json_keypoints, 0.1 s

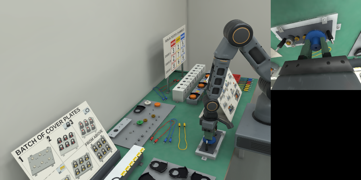R 309 134 88, 0 1 -100, -1 100 1, 28. Base. Camera 25 1154 878, 51 -74 -44, -85 -52 -11
{"arm": {"points": [308.3, 133.0, 208.4, 308.8, 109.7, 88.2, 308.2, 158.1, 88.6]}, "base": [0.0, 0.0, 0.000]}

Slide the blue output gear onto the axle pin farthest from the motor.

{"arm": {"points": [308.0, 133.0, 194.7, 308.5, 115.5, 74.6, 308.1, 152.2, 74.8]}}
